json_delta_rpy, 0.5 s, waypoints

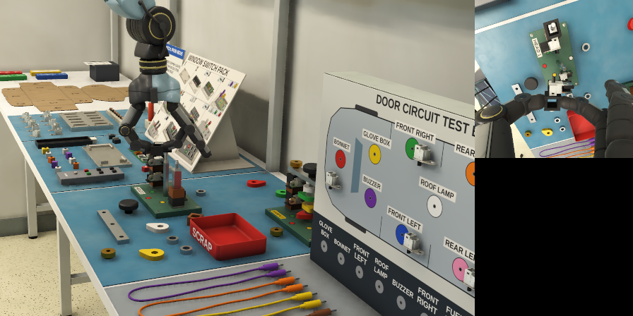R 615 56 142, 6 -3 -100, 89 -45 6, 21, tips 0 -26 158, 30 101 174, 0 19 159, -30 106 172. Base. Camera -37 -1268 564, 52 80 -28, 84 -54 4

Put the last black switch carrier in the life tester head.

{"arm": {"position": {"x": 32.9, "y": -31.0, "z": -0.2}, "rotation": {"roll": 0.8, "pitch": 0.3, "yaw": 19.2}, "grip": 0.04, "thumb": {"thumb_x": 0.0, "thumb_y": 14.5, "thumb_z": -7.1}, "index": {"index_x": 0.0, "index_y": -0.4, "index_z": 0.2}, "middle": {"middle_x": 0.0, "middle_y": -21.6, "middle_z": -11.9}, "ring": {"ring_x": 0.0, "ring_y": -0.4, "ring_z": 0.2}}, "base": {"forward": 0.2, "left": 0.0, "turn_left": 0.0}}
